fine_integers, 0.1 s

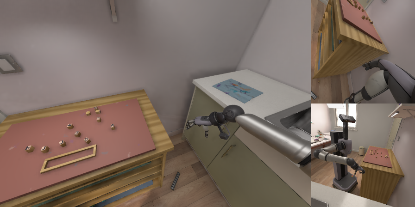R 480 -218 857, 0 0 -100, 55 84 0, 81, tips 13 -11 103, 20 89 104, 5 90 105, -8 34 55. Base. Head 0 40. Camera 136 -2 1339, 76 0 -64, 0 -100 0
47980,-21828,85704,-8948,-30109,-36,8060,1256,-1051,10301,2005,8880,10442,490,8954,10497,-822,3397,5517,0,0,0,-4,6995

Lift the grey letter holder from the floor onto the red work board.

48016,-21816,82835,-8955,-30107,-50,8060,1262,-1062,10297,1939,8839,10469,497,8973,10494,-821,3397,5527,0,0,0,12,6997
